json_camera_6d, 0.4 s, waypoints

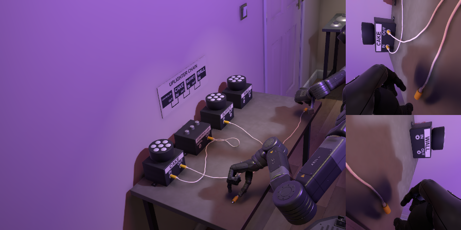R 694 -59 1796, 52 32 79, -78 -20 59, 15, tips 15 26 124, 15 68 126, 7 43 74, -10 41 65, -21 39 59. L 239 292 1311, -31 95 -9, 78 20 -60, 15, tips 15 -26 124, 15 -68 125, 6 -43 74, -10 -40 66, -21 -39 60. Base. Camera 962, -14 -86 -48
{"right": {"position": [0.694, -0.059, 1.796], "rotation": [-0.345, 0.927, -0.146, -0.780, -0.197, 0.594], "gripper": 0.015, "thumb": [0.015, 0.026, 0.124], "index": [0.015, 0.068, 0.126], "middle": [0.007, 0.043, 0.074], "ring": [-0.010, 0.041, 0.065], "little": [-0.021, 0.039, 0.059]}, "left": {"position": [0.239, 0.292, 1.311], "rotation": [0.547, 0.259, 0.796, 0.776, 0.199, -0.598], "gripper": 0.015, "thumb": [0.015, -0.026, 0.124], "index": [0.015, -0.068, 0.125], "middle": [0.006, -0.043, 0.074], "ring": [-0.010, -0.040, 0.066], "little": [-0.021, -0.039, 0.060]}, "base": [0.000, 0.000, 0.000]}

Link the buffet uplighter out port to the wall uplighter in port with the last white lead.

{"right": {"position": [0.696, -0.025, 1.812], "rotation": [-0.348, 0.927, -0.143, -0.782, -0.203, 0.589], "gripper": 0.015, "thumb": [0.015, 0.026, 0.124], "index": [0.014, 0.068, 0.125], "middle": [0.007, 0.043, 0.074], "ring": [-0.010, 0.040, 0.065], "little": [-0.021, 0.039, 0.059]}, "left": {"position": [0.245, 0.319, 1.328], "rotation": [0.537, 0.266, 0.800, 0.782, 0.198, -0.591], "gripper": 0.015, "thumb": [0.015, -0.026, 0.124], "index": [0.015, -0.068, 0.125], "middle": [0.006, -0.044, 0.074], "ring": [-0.010, -0.040, 0.066], "little": [-0.021, -0.039, 0.059]}, "base": [0.000, 0.000, 0.000]}
